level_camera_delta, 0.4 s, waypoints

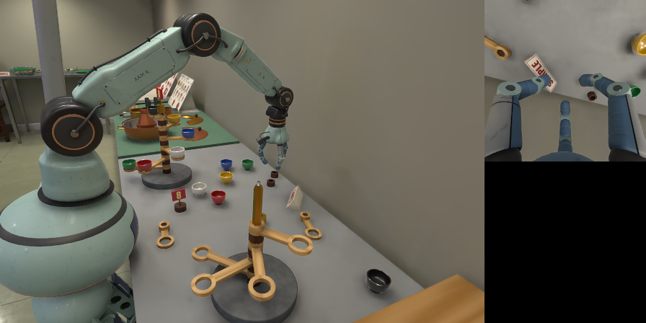R 132 434 991, 2 100 8, -25 -7 97, 53, tips 0 -34 146, 30 17 146, -30 17 147. Base. Camera 595, 1 40 92, 100 -2 0

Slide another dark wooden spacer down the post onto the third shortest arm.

R508591615496511499500t500500500i501501500m500500500
